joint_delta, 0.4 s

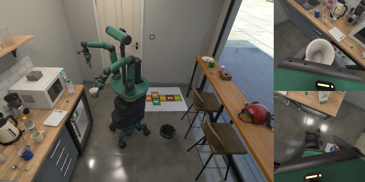R joints 5 -2 -4 81 0 101 -9, 379 -246 1304, 0 0 -100, 0 -100 0, 110. L joints 24 -15 9 113 17 44 -23, 490 258 1261, 64 0 -77, 0 -100 0, 79. Torso joints 660. Base. Camera 685 1410 2176, -40 -67 -63, -86 51 0

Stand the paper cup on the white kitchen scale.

R499497501502499500501500 L500497497502503501496498 B529499481
